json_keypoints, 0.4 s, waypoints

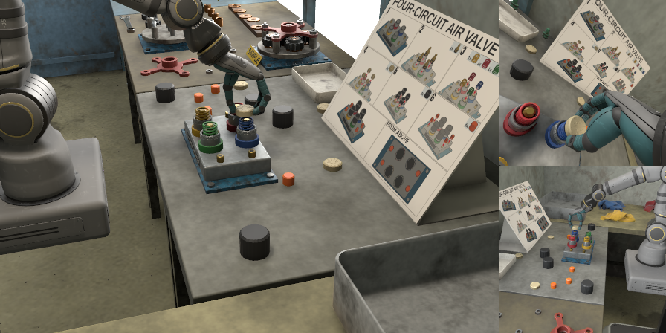R 459 -38 115, 1 -1 -100, 94 -34 1, 30, tips 12 14 105, 20 56 105, 6 57 105. Base. Camera 201 -1030 562, 22 84 -49, 96 -27 -2
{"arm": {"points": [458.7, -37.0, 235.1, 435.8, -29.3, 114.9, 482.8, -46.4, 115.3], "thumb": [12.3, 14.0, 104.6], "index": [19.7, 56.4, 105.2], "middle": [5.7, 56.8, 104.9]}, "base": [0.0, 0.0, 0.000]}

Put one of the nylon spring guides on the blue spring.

{"arm": {"points": [458.8, -35.4, 232.7, 442.7, -29.8, 112.6, 476.0, -41.9, 112.8], "thumb": [13.4, 25.5, 103.0], "index": [18.8, 50.0, 103.5], "middle": [5.5, 51.2, 103.0]}, "base": [0.1, 0.1, 0.000]}
